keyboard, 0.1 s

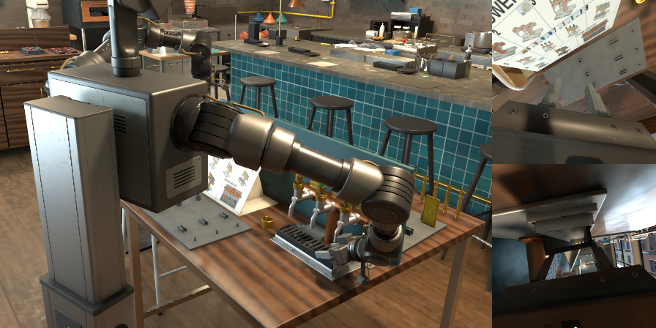R 261 763 1266, -50 47 72, -80 7 -60, 56. L -151 506 1727, 0 100 0, -10 0 -99, 44. Base. Camera 817, 1 36 93, 100 -2 0

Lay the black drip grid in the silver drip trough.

R> f2 x9
